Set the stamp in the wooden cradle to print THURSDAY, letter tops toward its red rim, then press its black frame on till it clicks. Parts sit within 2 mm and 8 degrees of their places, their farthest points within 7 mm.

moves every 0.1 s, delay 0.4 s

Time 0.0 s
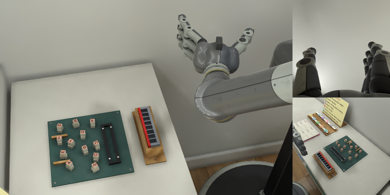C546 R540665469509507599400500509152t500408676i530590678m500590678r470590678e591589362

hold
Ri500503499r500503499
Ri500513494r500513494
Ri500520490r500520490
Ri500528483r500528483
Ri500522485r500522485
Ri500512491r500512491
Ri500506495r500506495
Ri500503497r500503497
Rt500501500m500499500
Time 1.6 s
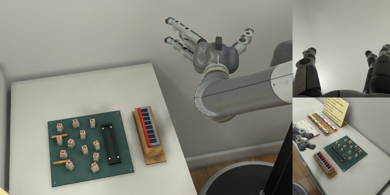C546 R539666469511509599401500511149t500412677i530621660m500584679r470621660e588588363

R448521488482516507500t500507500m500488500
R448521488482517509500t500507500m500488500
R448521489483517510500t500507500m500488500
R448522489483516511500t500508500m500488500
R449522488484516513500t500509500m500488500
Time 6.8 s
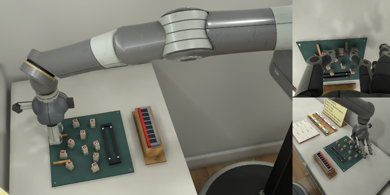C546 R428737440500600504489496599009t500483675i530613666m500515677r470613666e515624415

R550495518500533499500e517478479
R552496519500533499500e515482482
R552496519500533499500e515483485
R552497518501533499500
R551497518501533499500
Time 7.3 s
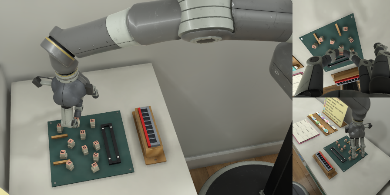C546 R447726447500600503532497595009t500483675i530601674m500515677r470601674e524606405

R548497518500532499500
R545497517500529499500
R538499514500524499500
R529502510500519499500
R518506506500512499500
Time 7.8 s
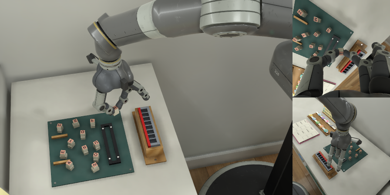C546 R476724457502600502582497557009t500483675i530599675m500515677r470599675e532597399

R509508504500506499500
R504505502
hold
R500500500
hold
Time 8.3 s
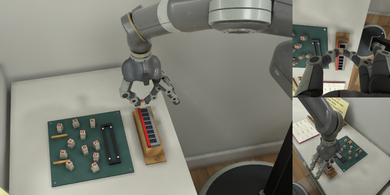C546 R492725463503600501597497523009t500483675i530599675m500515677r470599675e533596397

hold
hold
hold
R500501500
R500503501
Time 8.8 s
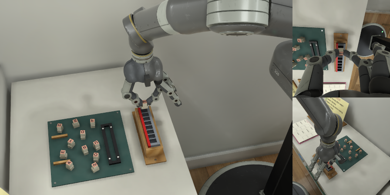C546 R493726463503600501597497523009t500483675i530599675m500515677r470599675e533597397

R500505501
R500505500
R500505500
R500505500
R500505500
R500504500
R500504500
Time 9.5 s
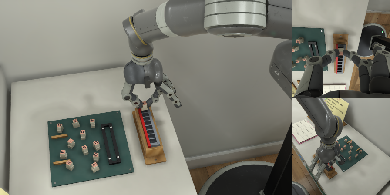C546 R493729464503600501597497523009t500483675i530599675m500515677r470599675e532598398

R500505500
R500505500
R500505500
R500504500
hold
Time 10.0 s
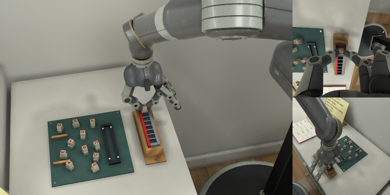C546 R493731464503600501597497523009t500483675i530599675m500515677r470599675e531600398

hold
Rt500508497m500488495
Rt500503499m500495498
Rt500499500m500501500
Rt500498500m500502500
Rt500497500m500503500
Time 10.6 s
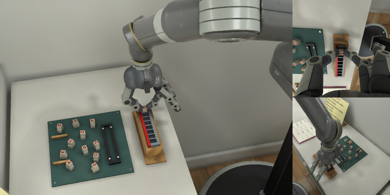C546 R493733464503600501597497523009t500483675i530599675m500515677r470599675e530601398

hold
Rt500498500m500502500
Rt500499500
Rm500502501
R500493500
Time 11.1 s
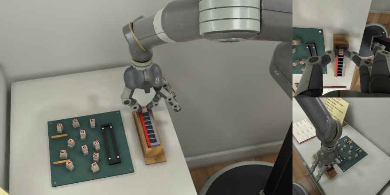C546 R493733464503600501597497523014t500480675i530599675m500517677r470599675e530601398

R499486500m500502501
R489482498500494500500t500499500i500510494r500510494
R475483496500487500500i500515491m500502500r500515491
R460491494500480500500i500515490r500515490
R451500493500475500500t500499500i500512491r500512491
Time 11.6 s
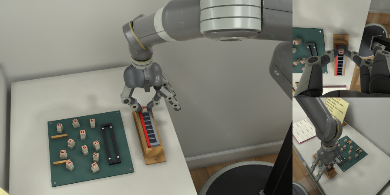C546 R493730463503600501597497523017t500479675i530599675m500519678r470599675e532599398

R448503492500473500500
R448503491500473500500i500507494r500507494
R449503492500473501500
R448504492500473501500i500506495r500506495
R448504491500473501500e484524517
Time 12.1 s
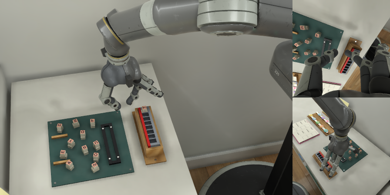C546 R471726460503600502581496559020t500478675i530613666m500521678r470614666e528601402

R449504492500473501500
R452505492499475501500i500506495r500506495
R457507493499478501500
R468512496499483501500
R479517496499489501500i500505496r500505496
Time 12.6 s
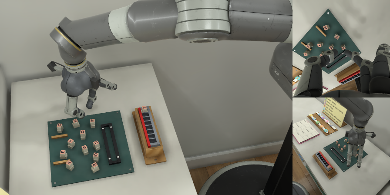C546 R442728455503600504540495592020t500477675i530616665m500521678r470616665e519614412

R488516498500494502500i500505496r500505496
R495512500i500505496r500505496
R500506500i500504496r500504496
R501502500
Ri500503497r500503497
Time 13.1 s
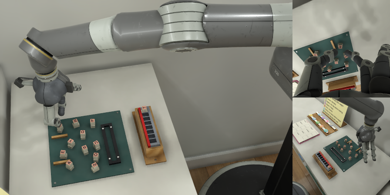C546 R426735452501600504512496599020t500477675i530621661m500521678r470621661e513628423

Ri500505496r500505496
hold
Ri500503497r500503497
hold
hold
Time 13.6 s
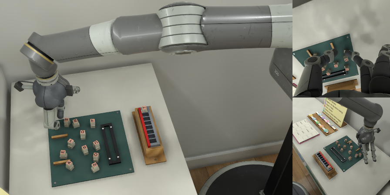C546 R426737452500600504512496599020t500477675i530622659m500521678r470622659e513629423

R504498499
R509495499
R514493498
R515492498
R512494498
R508496500500500499500
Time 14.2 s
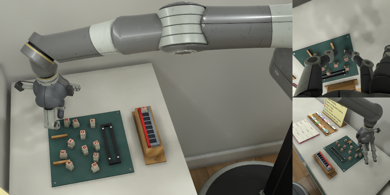C546 R427736452500600504512496599020t500477675i530625657m500521678r470625656e513626421

R504498500
hold
hold
hold
hold
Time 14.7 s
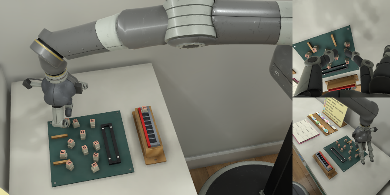C546 R433733451500600504512496599020t500477675i530625657m500521678r470625656e516619417

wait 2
R498503505500501500500
R496507510500503500500
R495509513500503500500
R495510513500503500500
R497512510500503500500
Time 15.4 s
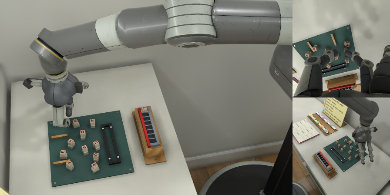C546 R433733452501600504513496599020t500477675i530625657m500521678r470625656e515620418

R498514507
R499513504500501501500
R499510501
hold
hold
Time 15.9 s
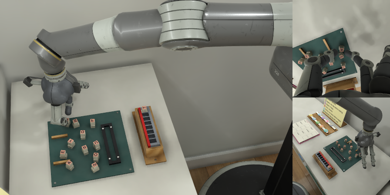C546 R431740458501600504518496598020t500477675i530625657m500521678r470625656e513627423

hold
hold
Rt500503500m500496500
Rt500504500
Rm500496500
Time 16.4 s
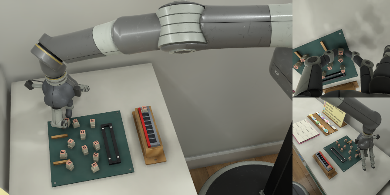C546 R431742458500600504519496598020t500477675i530625657m500521678r470625656e513629424

Rt500504500m500496500
Rt500502500i500498501m500496499r500498501
Rt500506498i500493506m500489496r500493506
Rt500510496i500493506m500484493r500493506
R500501500i500492506r500492506
R500499500t500511496i500492506m500484494r500492506
R500492500i500492506r500492506
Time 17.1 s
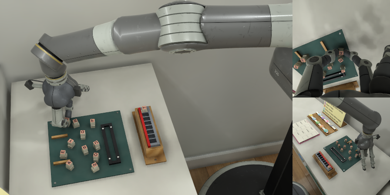C546 R431742458500600504519496598011t500481676i530622658m500515678r470623658e513629423

R501482500500499500500i500492505r500492505
R505470500500495500500i500492505r500492505
R511463499500490500500i500492505m500484493r500492505e508467490
R525472499500479499500i500492505r500492505e512461488
R537487501500468499500i500492504r500492504
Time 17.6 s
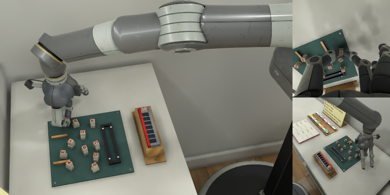C546 R431740458500600504519496598009t500483675i530612667m500515678r470612667e513626423

R541495501500463499500i500493504r500493504
R542496500500462499500i500494503r500494503
R542497500500462499500
R541497500500463500500
R541496501500463499500
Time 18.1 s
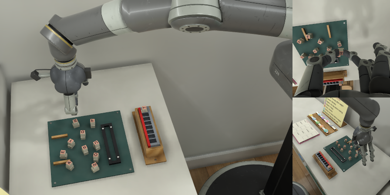C546 R443727458499600503479496598009t500483675i530599674m500514678r470600674e520603419

R542496501500462499500
R542497500500463499500
R541497500500463499500
R539497501500465499500
R536498501500468499500
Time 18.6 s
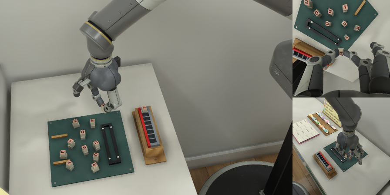C546 R469725459496600502415496552008t500483675i530595676m500514678r470595676e530582428

R530500500500473499500
R523502500500479499500
R514506500500487499500
R507508500500494499500
R503505500
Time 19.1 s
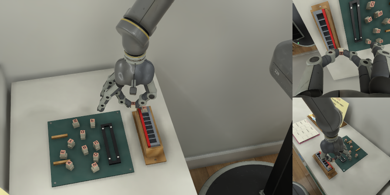C546 R488724459496600500400496495008t500483675i530595676m500514678r470595676e540570440

hold
R501500500500500500500
hold
hold
hold
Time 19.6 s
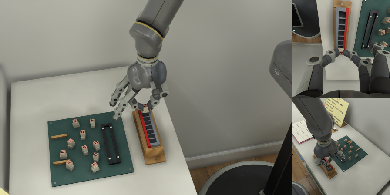C546 R494726459497600499403497477008t500483675i530595676m500514678r470595676e540570443

hold
R500501500
R500503500500501500500
R500505500
R500505500
R500505500
R500505500
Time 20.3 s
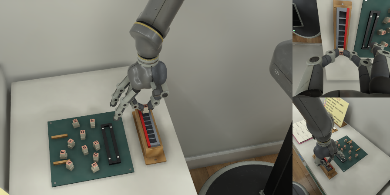C546 R494727459497600499402497478008t500483675i530595676m500514678r470595676e539570443

R500505500
R499504500
R500504500
R500505500
R500505500
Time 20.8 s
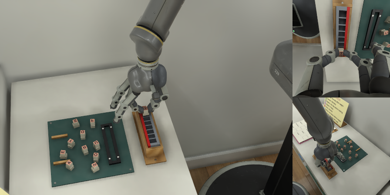C546 R494730459497600499402497478008t500483675i530595676m500514678r470595676e537572444

R500505500
R500503500
R500501500
hold
hold
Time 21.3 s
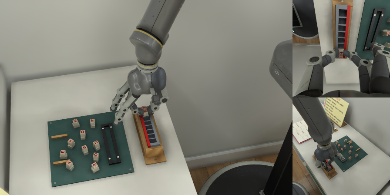C546 R494733459497600499402497478008t500483675i530595676m500514678r470595676e536574444

Rt500505498m500492497
Rt500499500m500499500
Rt500498500m500501500
Rt500498500m500503500
Rt500497500m500504500
hold
Rm500503500
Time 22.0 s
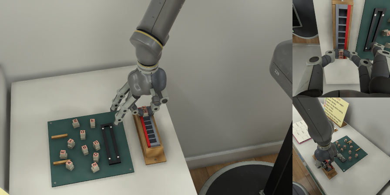C546 R494733459497600499402497478011t500481676i530595676m500515678r470595676e535574445

Rt500500499
R500497500m500502500
R500489500m500501500
R494483496500505500500t500499500i500513493r500513493
R483483489500514500500t500499501i500519490m500501501r500519489
R471489482500522500500t500498501i500523486r500523485
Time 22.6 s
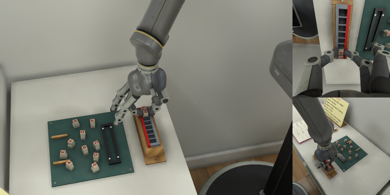C546 R494733459497600499402497478017t500478675i530595676m500519677r470595676e536574444

R461498476500529500500r500516489
R456504472500534500500i500509492r500511491e485526455
R455506471500535500500i500507494r500506495
R458506472500532500500r500504497
R462508476500529501500
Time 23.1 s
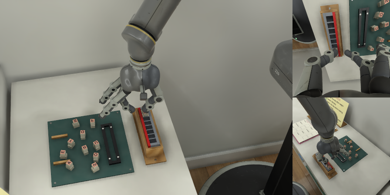C546 R484726453496600500400496504020t500477675i530615665m500521678r470615664e536575432

R469512481500524501500r500501499
R478516486500517501500
R487517493500510501500
R495514498500504501500
R499508500
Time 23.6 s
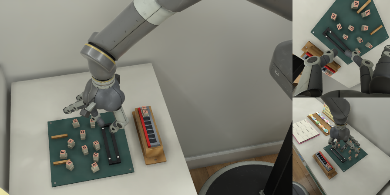C546 R461730438498600502421497561021t500477676i530625657m500521678r470625657e528592412

hold
hold
hold
hold
hold
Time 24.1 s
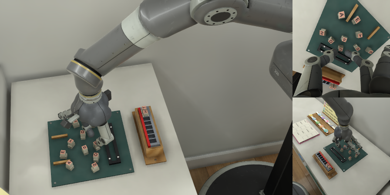C546 R457737435498600502430497571021t500477676i530624657m500521678r470624657e525599410

R500501500500505500500
R500502500500510500500
R500506500500511500500
R500510500500510500500
R500512500
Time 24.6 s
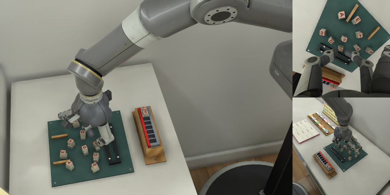C546 R457737435498600502432497573021t500477676i530624657m500521678r470625657e526599410

R500511500
R500507500
R500502500
hold
hold
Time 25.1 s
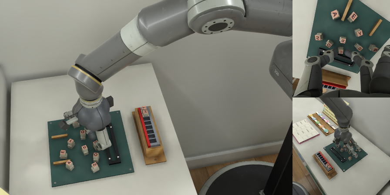C546 R457742435498600503442497582021t500477676i530624657m500521678r470625657e524603408

Rt500503500m500495500
Rt500504500m500494500
Rt500504500
Rt500504500
Rt500503499m500494498r500499501
Rt500506498i500497503m500488495r500494505
